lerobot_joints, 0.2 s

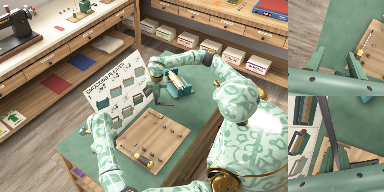R joints 108 38 -87 90 -125 118 -103, 554 -200 119, 1 0 -100, -90 -43 -1, 12. L joints 124 45 -99 90 146 -119 85, 542 260 184, 0 0 -100, 0 -100 0, 52. Torso joints 248. Base. Camera 107 659 1097, 37 -60 -71, -87 -49 -4
{"right_j1.pos": 107.5, "right_j2.pos": 37.8, "right_j3.pos": -87.4, "right_j4.pos": 90.1, "right_j5.pos": -125.5, "right_j6.pos": 118.0, "right_j7.pos": -102.9, "right_grip.pos": 11, "left_j1.pos": 123.8, "left_j2.pos": 44.7, "left_j3.pos": -99.4, "left_j4.pos": 89.8, "left_j5.pos": 145.8, "left_j6.pos": -118.7, "left_j7.pos": 84.8, "left_grip.pos": 47, "t1.pos": 248.4, "forward.pos": 0.0, "left.pos": 0.0, "turn_left.pos": 0.0}

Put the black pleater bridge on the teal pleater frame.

{"right_j1.pos": 108.1, "right_j2.pos": 46.2, "right_j3.pos": -88.6, "right_j4.pos": 93.6, "right_j5.pos": -125.0, "right_j6.pos": 118.2, "right_j7.pos": -116.8, "right_grip.pos": 0, "left_j1.pos": 123.6, "left_j2.pos": 44.7, "left_j3.pos": -99.4, "left_j4.pos": 89.8, "left_j5.pos": 145.6, "left_j6.pos": -118.5, "left_j7.pos": 84.8, "left_grip.pos": 47, "t1.pos": 249.3, "forward.pos": 0.0, "left.pos": 0.0, "turn_left.pos": 0.0}
